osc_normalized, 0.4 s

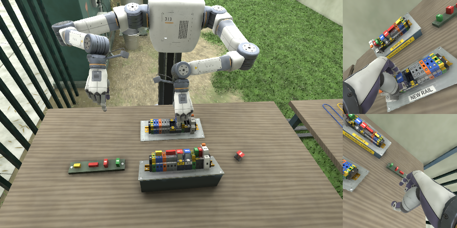R 557 -334 154, 0 0 -100, 100 -5 0, 35, tips 15 12 124, 15 81 125, 6 44 74, -10 40 66, -21 39 60. L 591 -36 60, 1 0 -100, -100 -4 -1, 11, tips 16 -28 124, 15 -64 125, 6 -45 63, -10 -43 56, -22 -41 51. Base. Camera 1140 -158 693, -68 11 -72, 10 99 5

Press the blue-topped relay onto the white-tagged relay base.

[0.000, 0.000, 0.000, 0.000, 0.000, 0.000, 0.26, 0.000, 0.000, 0.000, 0.000, 0.000, 0.000, 0.000, 0.000, 0.000, 0.000, 0.000, 0.000, 0.000, 0.000, 0.000, 0.001, -0.005, 0.018, 0.000, 0.000, 0.000, 1.00, -0.013, 0.111, 0.061, -0.025, -0.105, 0.072, 0.000, 0.000, 0.000, 0.000, 0.000, 0.000, 0.000, 0.000, 0.000, 0.000, 0.000, 0.000]
